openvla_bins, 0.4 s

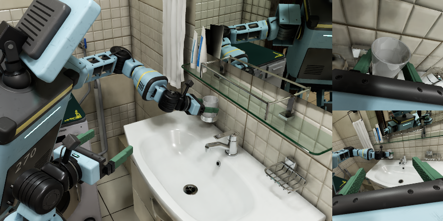R -140 79 798, 52 -38 77, 85 29 -44, 110. L 194 -18 1406, 88 10 46, 37 48 -80, 63. Camera 1656, 0 -86 -51

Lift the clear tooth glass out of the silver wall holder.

128 128 128 128 128 128 255 128 112 119 128 128 128 129
